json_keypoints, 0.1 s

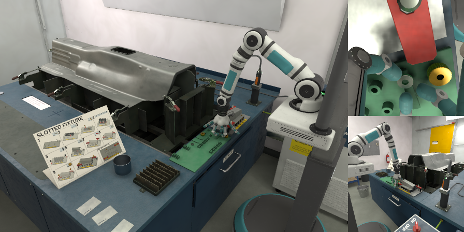R 498 31 18, 0 0 -100, -32 95 0, 29, tips 0 -23 133, 109 -35 132, 13 18 132, -13 18 132, -113 -36 129. Base. Camera -166 1357 996, 54 -68 -50, -78 -62 0
{"arm": {"points": [497.8, 31.0, 137.9, 505.9, 8.3, 17.9, 490.3, 54.3, 17.9], "thumb": [0.0, -22.6, 132.6], "index": [109.4, -35.3, 132.4], "middle": [13.2, 17.8, 132.1], "ring": [-13.0, 17.8, 132.4], "little": [-112.5, -36.4, 129.4]}, "base": [0.0, 0.0, 0.000]}

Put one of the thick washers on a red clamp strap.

{"arm": {"points": [497.6, 31.1, 133.1, 505.9, 8.4, 13.0, 490.4, 54.4, 13.1], "thumb": [0.0, -22.5, 132.6], "index": [113.2, -36.5, 128.6], "middle": [13.5, 17.6, 132.3], "ring": [-13.2, 17.9, 132.4], "little": [-112.5, -36.3, 129.5]}, "base": [-0.1, 0.0, 0.000]}
